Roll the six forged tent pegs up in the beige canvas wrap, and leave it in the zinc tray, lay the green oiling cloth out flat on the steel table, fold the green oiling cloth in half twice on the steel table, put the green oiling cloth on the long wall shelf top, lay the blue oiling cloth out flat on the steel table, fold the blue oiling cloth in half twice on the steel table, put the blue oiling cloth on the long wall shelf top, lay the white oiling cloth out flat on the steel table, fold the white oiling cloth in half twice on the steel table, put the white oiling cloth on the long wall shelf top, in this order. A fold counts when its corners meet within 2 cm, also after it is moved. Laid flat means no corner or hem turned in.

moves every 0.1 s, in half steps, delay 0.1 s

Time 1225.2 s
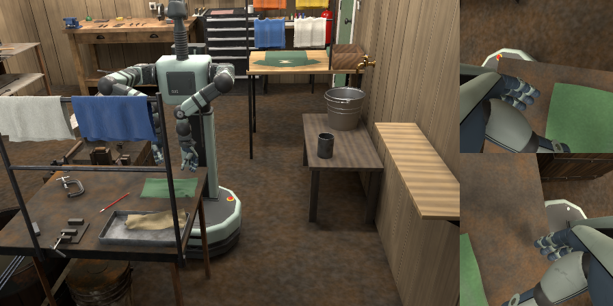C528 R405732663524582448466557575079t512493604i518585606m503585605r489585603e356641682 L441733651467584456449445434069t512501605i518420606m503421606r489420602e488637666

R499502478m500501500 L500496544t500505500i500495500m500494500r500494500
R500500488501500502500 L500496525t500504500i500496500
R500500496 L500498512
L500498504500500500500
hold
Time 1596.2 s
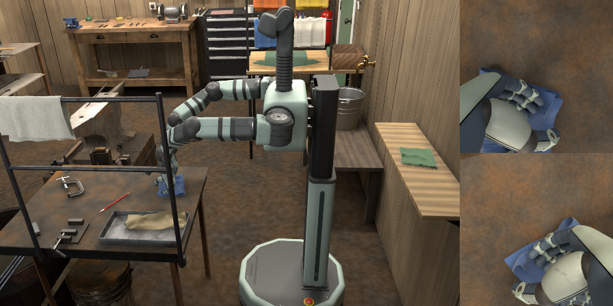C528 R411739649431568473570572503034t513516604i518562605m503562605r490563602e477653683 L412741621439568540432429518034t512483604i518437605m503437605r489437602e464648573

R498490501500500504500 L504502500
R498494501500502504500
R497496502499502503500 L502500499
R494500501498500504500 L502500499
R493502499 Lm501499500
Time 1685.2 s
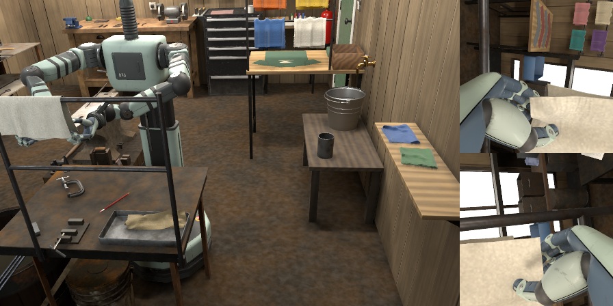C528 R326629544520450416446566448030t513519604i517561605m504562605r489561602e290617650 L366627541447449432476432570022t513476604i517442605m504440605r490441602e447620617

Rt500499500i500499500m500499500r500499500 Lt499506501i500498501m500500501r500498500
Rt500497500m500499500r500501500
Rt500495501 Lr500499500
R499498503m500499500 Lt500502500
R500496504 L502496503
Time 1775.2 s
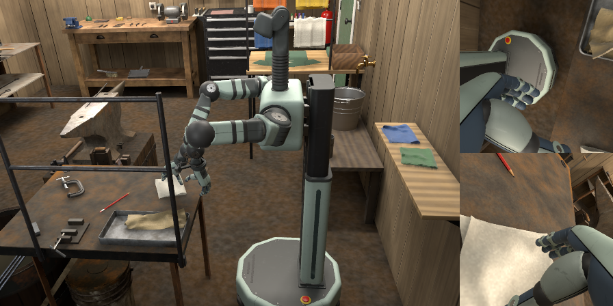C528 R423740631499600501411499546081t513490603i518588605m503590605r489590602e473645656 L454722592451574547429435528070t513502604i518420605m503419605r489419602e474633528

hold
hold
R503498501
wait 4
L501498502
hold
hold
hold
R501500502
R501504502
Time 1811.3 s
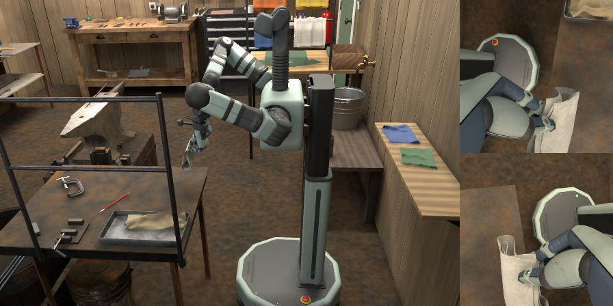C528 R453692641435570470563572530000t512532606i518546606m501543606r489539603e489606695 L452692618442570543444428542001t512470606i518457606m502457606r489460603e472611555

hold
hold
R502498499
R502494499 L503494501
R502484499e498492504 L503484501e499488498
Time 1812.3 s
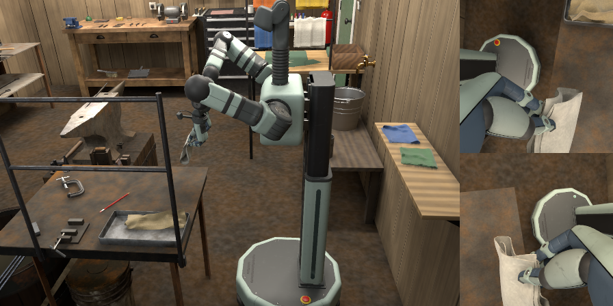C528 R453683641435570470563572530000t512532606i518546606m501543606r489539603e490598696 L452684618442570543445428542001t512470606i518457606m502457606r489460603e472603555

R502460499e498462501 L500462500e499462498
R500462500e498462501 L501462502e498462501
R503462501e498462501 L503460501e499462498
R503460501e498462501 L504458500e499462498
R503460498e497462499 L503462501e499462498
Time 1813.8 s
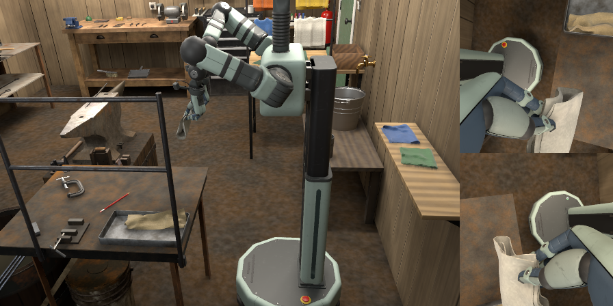C528 R453655641435570470563572530000t512532606i518546606m501543606r489539603e489569696 L452655618442569543445428542001t512470606i518457606m502457606r489460603e471575555

hold
hold
hold
hold
hold
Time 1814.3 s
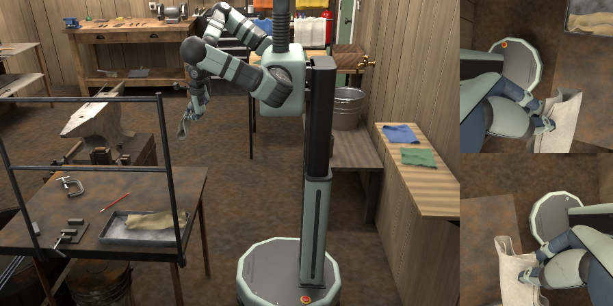C528 R453655641435570470563572530000t512532606i518546606m501543606r489539603e489569696 L452655618442570543445428542001t512470606i518457606m502457606r489460603e471575556

hold
hold
hold
B500500499
B500500495
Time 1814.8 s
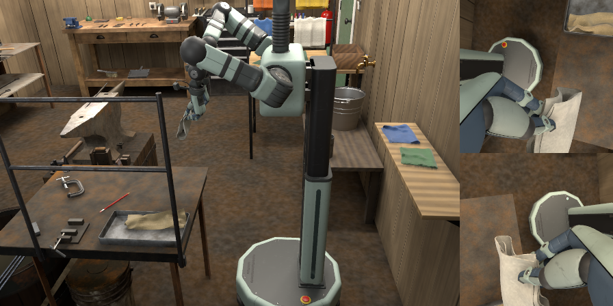C528 R453655641435570470563572530000t512532606i518546606m501543606r489539603e489569696 L452655618442570543444428542001t512470606i518457606m502457606r489460603e471575556

B499501489
B498502481
B497502474
B497503468
B496503462
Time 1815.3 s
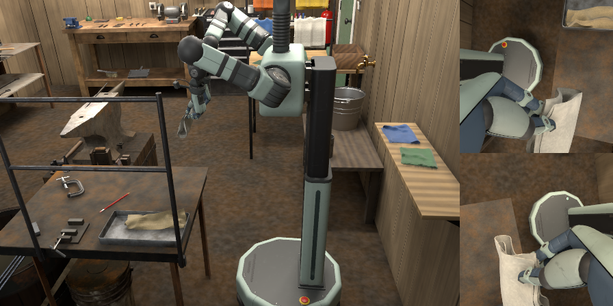C528 R455655646434570473565572527000t512532606i518546606m501543606r489539603e494569698 L453656623445570546447428545001t513470606i518457606m502457606r489460603e469575559

B496504455
B495504449
B495505444
B494506439
B494506434
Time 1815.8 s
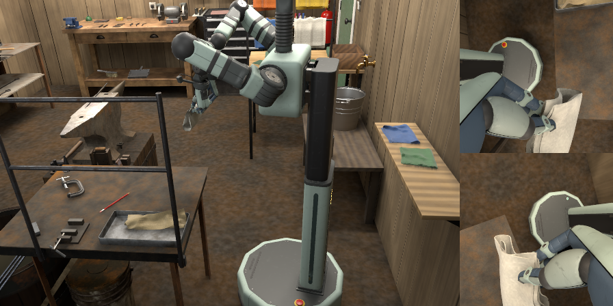C528 R463655661430570485568572515000t512532606i518546606m501543606r489539603e511569706 L457655639453570555455428553001t513470606i518457606m502457606r489460603e462575573

B493506429
B493507426
B493507423
B493507420
B492507418
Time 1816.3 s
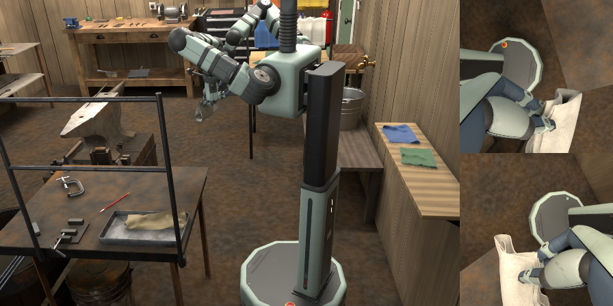C528 R480655680428570504570572497000t512532606i518546606m501544606r489539603e538569711 L469655660469570565471428563001t513470606i518457606m502457606r489460603e456575596

B492508416
B492508415
B492508414
B492508414
B492508415
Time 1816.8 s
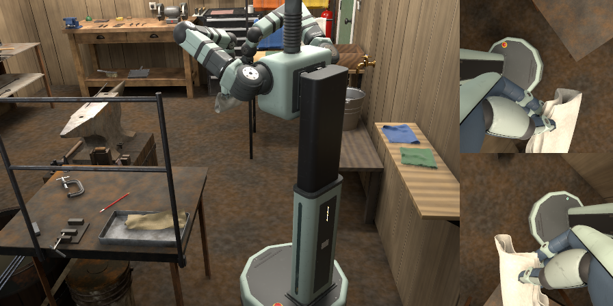C528 R509655697434570528564572473000t512532606i518546606m501544606r489539603e577569705 L492655682493570572494428569000t513470606i518457606m502457606r489460603e459575629

B492508416
B493508418
B493507420
B493507423
B493506426
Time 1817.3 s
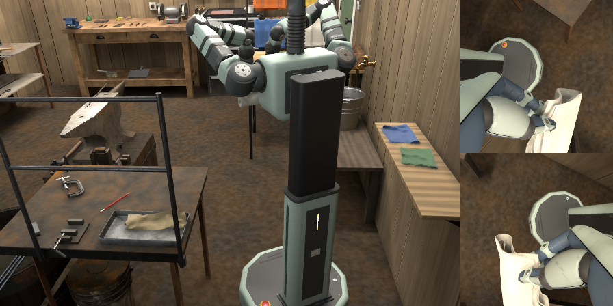C528 R539655703446570547553572455000t512532606i518546606m501544606r489540603e606569691 L517655695515570570515428568000t513470606i518457606m502457606r489460603e470575653

B493506430
B494506434
B494506439
B495505445
B495504451
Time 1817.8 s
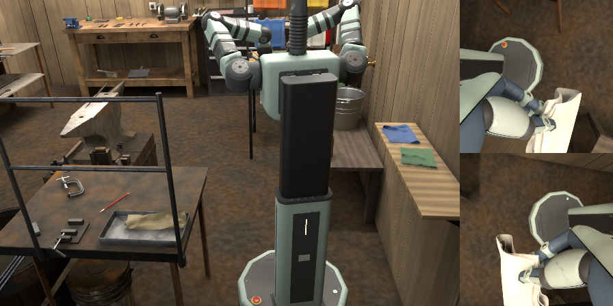C528 R563655701459570559540572443000t512532606i518546606m501544606r489540603e624569673 L540655698532570564532428562000t513470606i518457606m502457605r489460603e483575669

B496504456
B496504462
B497503468
B498502475
B498501481
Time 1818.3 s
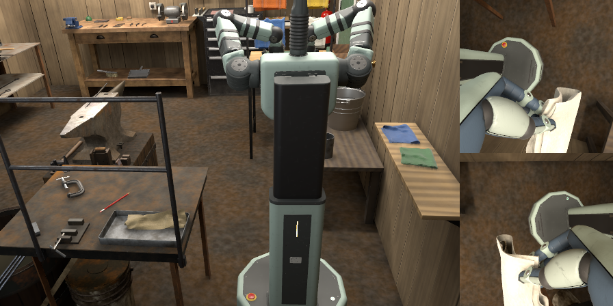C528 R576655698468570564532572438000t512532606i518546606m501544606r489540603e631569664 L553655698541570559540428557000t513470606i518457606m502457605r489460603e491575676

B499501489
B499500495
B500500496
B499499491
B499498484
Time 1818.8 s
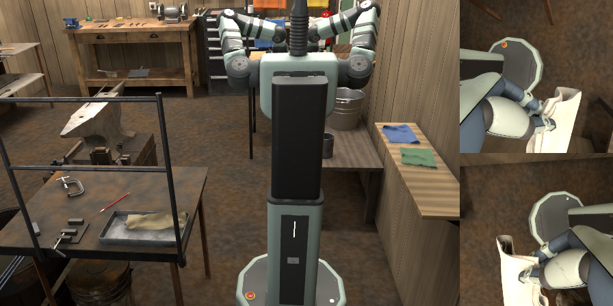C528 R580655696471570565530572437000t512532606i518546606m501544606r489540603e635569659 L557655697543570557542428555000t513470606i518457606m502457605r489460603e495575679

B498498476
B497497470
B496496463
B496495457
B496495451
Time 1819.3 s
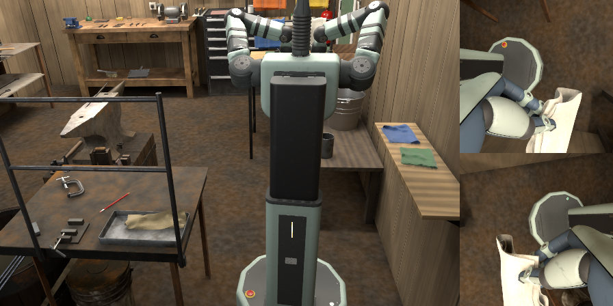C528 R592655691478570568523572434000t512532606i518546606m501544606r489540603e644569647 L570655695549569552548428550000t513470606i518457606m502457605r489460603e507575684

B495495446
B494494440
B494494435
B494493431
B493493427
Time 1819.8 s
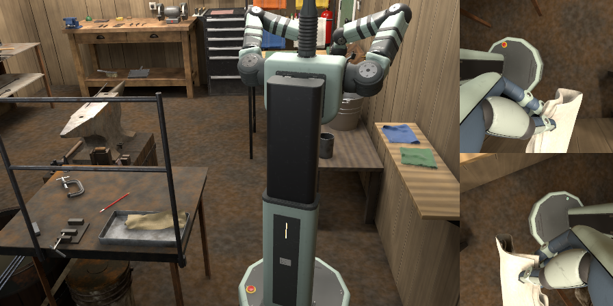C528 R616655678493570571508572431000t512532606i518546606m501544606r489540603e657569623 L594655687559570540558428539000t513470606i518457606m502457605r489460603e532575689

B493492423
B493492421
B493492418
B492492416
B492492415
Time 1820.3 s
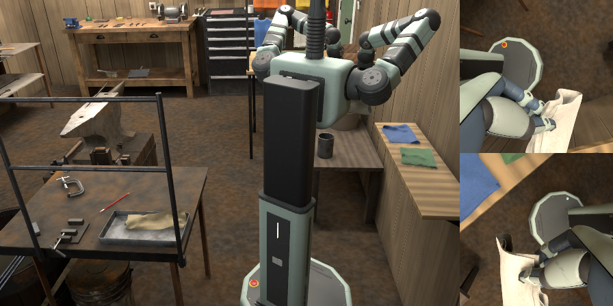C528 R639655656512570571489572431000t512532606i518546606m501544606r489540603e664569595 L621655669568570524566428522000t513470606i518457606m502457605r489460602e558575688

B492491415
B492491415
B492492415
B492492415
B492492417
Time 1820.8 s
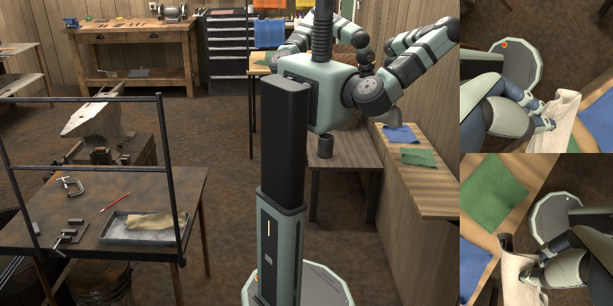C528 R660655617535570562466572439000t512532606i518546606m501544606r489540603e661569548 L648655637572570499570428498000t513470606i518457606m502457605r489460602e598575675

B492492420
B493492422
B493492425
B493493429
B494494434
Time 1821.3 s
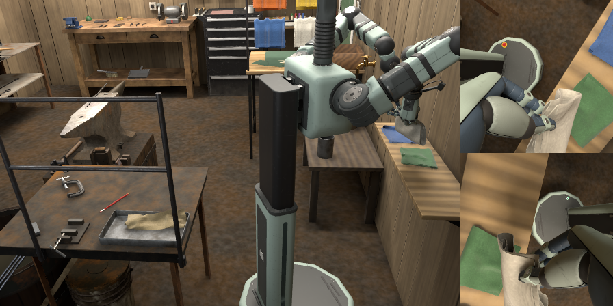C528 R666655582552570549450572451000t512533606i518546606m501544606r489540603e648569516 L660655603568570478566428478000t513470606i518457606m502458605r489460602e623575655

B495494437
B495494442
B495494448
B495495454
B496496460
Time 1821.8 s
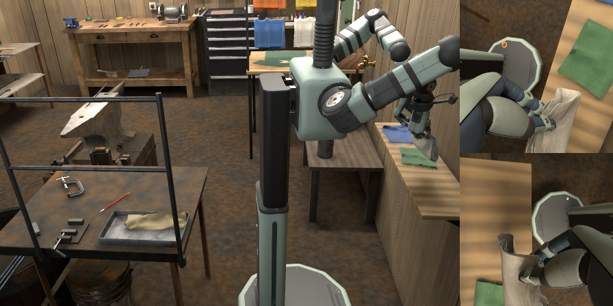C528 R664655555561570537441572463000t512533606i518546606m501544606r489540603e632569495 L662655578562570464560428464000t513470606i518457606m502458605r489460602e637575636

B497497466
B498497474
B498498480
B499499487
B500500493
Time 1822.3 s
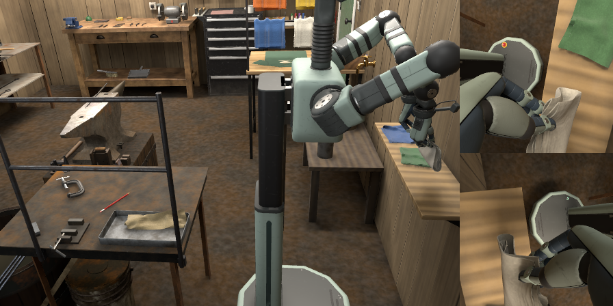C528 R661655543565570530437572470000t512533606i518546606m501544606r489540603e625569488 L662655566558570458556428458000t513470606i518457606m502458605r489460602e642575628

hold
hold
hold
hold
hold
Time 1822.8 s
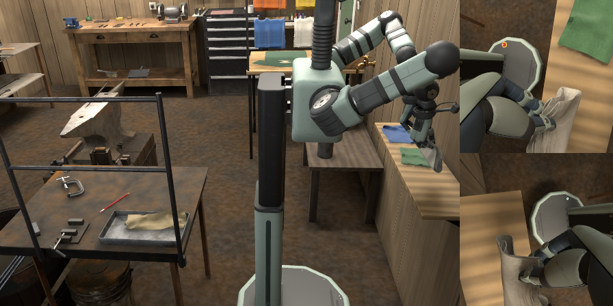C528 R661655542565570530437572470000t512533606i518546606m501544606r489540603e624569487 L662655564557570457555428458000t513470606i518457606m502458605r489460602e642575627

hold
hold
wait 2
R499502498 L500502500
R502504496 L502504496
R508508493 L508508493
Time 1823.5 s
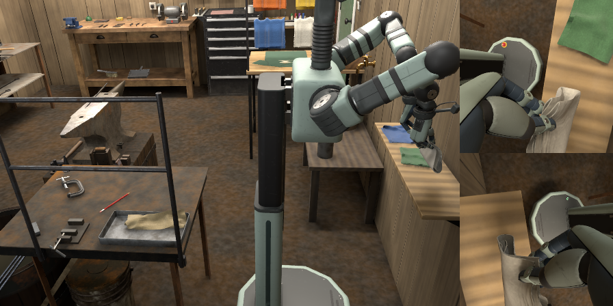C528 R661656541565570530437572470000t512533606i518546606m501544606r489540603e624570487 L662656564557569457555428458000t513470606i518457606m502458605r489460602e642575627

R513514490 L514514492
R516520488 L517520490
R517522490 L517522490
R516524491502500499500 L516522488
R513524490 L515522489499502498500
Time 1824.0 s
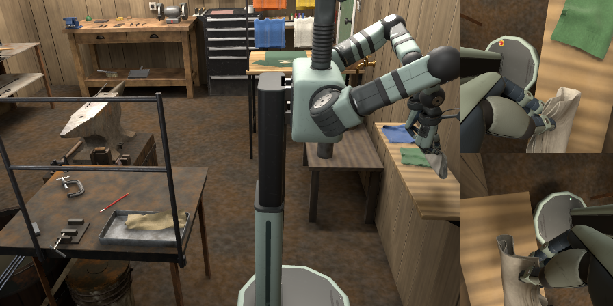C528 R665660539565570530437572470000t512533606i518546606m501544606r489540603e626572486 L666661562557570457555428458000t513470606i518457606m502458605r489460602e645578624

R513524490501502497500 L513524490
R511524491 L510526494
R508526493 L509526495
R506528494 L509526495
R505528497502500499500 L507528496499500498500
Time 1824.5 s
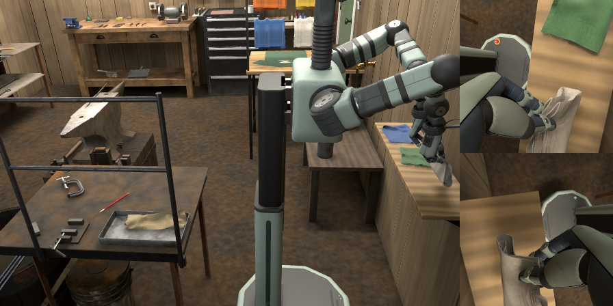C528 R669668536566569530437573471000t512533606i518546606m501544606r489540603e629578486 L671668559557569456555428458000t513470606i518457606m502458605r489460602e648583620

R505528497 L504528495
R504530495 L502530496
R502530496 L502530499
R499530498 L500530500
R497528499 L497528499499500498500
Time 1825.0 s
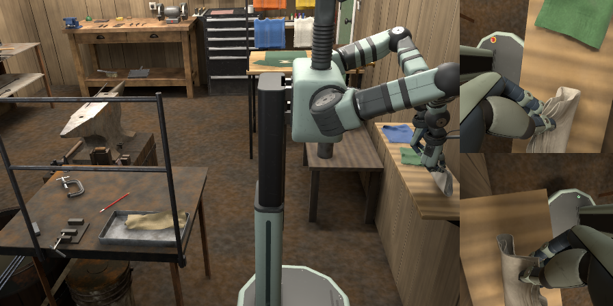C528 R671676535566568530438573472000t512533606i518546606m501544606r489540603e631582486 L672676558558569456554427458000t513470606i518457606m502458605r489460602e649587618

R492528502501500497500 L491528500
R486526503 L485526502499500498500
R480526502 L480526502
R478526501501500497500 L479526503497500499500
R476526502 L477524504
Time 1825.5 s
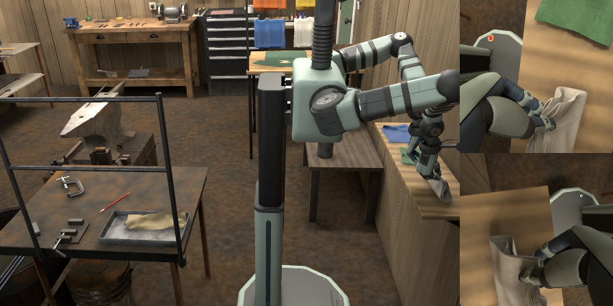C528 R668683536567567530439574472000t512533606i518546606m501544606r489540603e633587486 L669683558559568455553426459000t513470606i518457606m502458605r489460602e651592617

R476524502 L477524504499500498500
R479522503 L477524504
R476522502 L476522502
R476522502 L476522502
R476522502 L477522504
